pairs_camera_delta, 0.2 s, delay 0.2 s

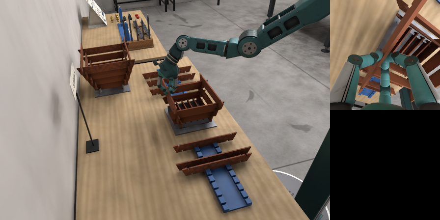R 20 -90 1172, 2 79 62, 97 -18 19, 1, tips 0 -13 152, 6 3 149, -5 3 151. Base. Camera 851, -5 -78 -62

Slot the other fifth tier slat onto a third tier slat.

position x=+0 y=+10 z=+7 rotation rx=-0.2 ry=-0.2 rz=-0.2 grip=+24 thumb thumb_x=+0 thumb_y=+26 thumb_z=-17 index index_x=-24 index_y=-14 index_z=-21 middle middle_x=+28 middle_y=-17 middle_z=-25 | base forward=+0 left=+0 turn_left=+0.0
